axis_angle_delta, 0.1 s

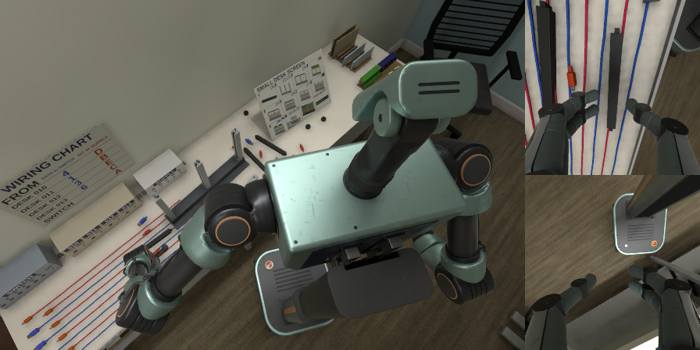R 129 -255 134, -5 4 -100, 2 100 4, 45, tips 0 -31 145, 12 30 146, -12 30 146. L 153 575 58, 4 2 -100, -83 -56 -4, 37, tips 0 27 146, 12 -26 147, -12 -26 146. Base. Camera -119 221 1271, 43 -10 -90, -23 -97 0

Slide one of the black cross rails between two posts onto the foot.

right position: 0.0 0.0 0.0; rotation: 0.59 0.81 -0.05 0.1; gripper: 4.5; thumb: 0.0 0.0 0.0; index: 0.0 0.0 0.0; middle: 0.0 0.0 0.0
left position: -0.2 0.2 -1.4; rotation: 0.96 0.14 -0.24 0.4; gripper: 3.7; thumb: 0.0 0.1 0.0; index: 0.0 0.0 0.0; middle: 0.0 0.1 0.0
